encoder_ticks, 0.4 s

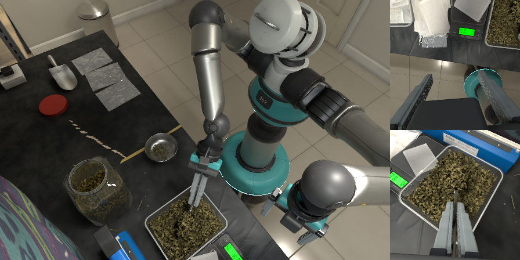R joints 136 -4 -133 103 -100 25 86, 462 137 78, 56 35 -75, 54 -84 0, 6. L joints 142 60 -114 87 114 -113 41, 364 333 225, 0 0 -100, 25 -97 0, 80. Torso joints 21. Camera 606 348 822, -32 -45 -83, -82 57 0
3600,1999,533,3217,913,2336,3027,6,3659,2729,751,3034,3343,766,2510,80,21

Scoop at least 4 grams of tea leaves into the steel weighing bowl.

3577,2046,563,3299,663,2405,3235,0,3659,2730,751,3037,3343,767,2511,80,22
